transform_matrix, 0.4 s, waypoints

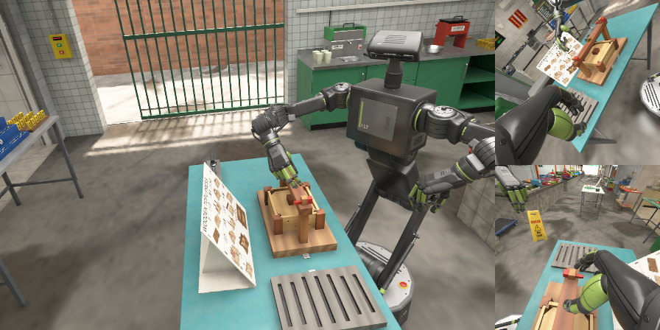R 529 -9 282, -40 33 -86, 65 76 0, 67, tips 15 5 124, 24 85 125, 6 88 125, -10 41 66, -21 39 60. L 403 381 310, 1 0 -100, -50 87 -1, 19, tips 15 -30 125, 24 -64 126, 6 -64 125, -10 -41 66, -22 -39 59. Base. Camera 1233 695 903, -50 -71 -49, -80 60 -6
right matrix: -0.652 0.646 -0.397 0.529 0.555 0.763 0.331 -0.009 0.517 -0.004 -0.856 0.282; gripper: 0.067; thumb: 0.015 0.005 0.124; index: 0.024 0.085 0.125; middle: 0.006 0.088 0.125; ring: -0.010 0.041 0.066; little: -0.021 0.039 0.060
left matrix: -0.867 -0.498 0.007 0.403 -0.498 0.867 -0.003 0.381 -0.005 -0.006 -1.000 0.310; gripper: 0.019; thumb: 0.015 -0.030 0.125; index: 0.024 -0.064 0.126; middle: 0.006 -0.064 0.125; ring: -0.010 -0.041 0.066; little: -0.022 -0.039 0.059
base: 0.000 0.000 0.000

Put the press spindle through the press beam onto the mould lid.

right matrix: -0.488 0.817 -0.306 0.530 0.762 0.570 0.308 -0.128 0.426 -0.083 -0.901 0.261; gripper: 0.035; thumb: 0.015 0.022 0.124; index: 0.024 0.072 0.125; middle: 0.006 0.071 0.125
left matrix: -0.867 -0.497 0.007 0.403 -0.497 0.868 0.000 0.381 -0.006 -0.004 -1.000 0.310; thumb: 0.015 -0.029 0.125; little: -0.021 -0.039 0.059
